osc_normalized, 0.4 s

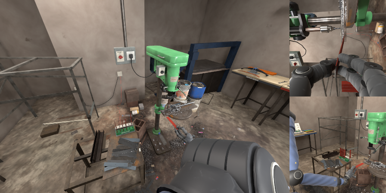R 424 -853 212, 97 -22 8, 10 8 -99, 0, tips 0 -10 176, 15 10 177, -15 9 178. Base. Head -45 32. Camera 112 -73 1085, 60 -60 -53, -71 -71 0

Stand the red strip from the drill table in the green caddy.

[0.321, 0.395, 0.093, 0.410, 0.110, -0.080, 1.00, 0.000, 0.000, 0.000, 0.000, 0.000, 0.000, 0.000, 0.000, 0.000, 0.000, 0.000, 0.000, 0.000, 0.000]
